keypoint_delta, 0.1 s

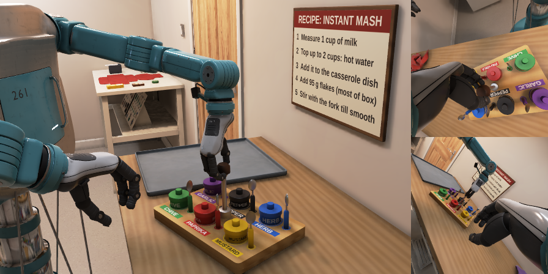R -157 298 568, 24 94 25, 65 -34 68, 28, tips 15 26 125, 24 68 125, 6 69 125. L 25 364 890, 29 88 37, 41 -47 78, 30, tips 16 -25 124, 24 -70 125, 6 -70 125. Base. Camera 530, -1 31 95, 100 5 0

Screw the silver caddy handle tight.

R500500500503498504497501497t500500500 L482500525541507432530493476t499486496i499508499m500507498 B500500500
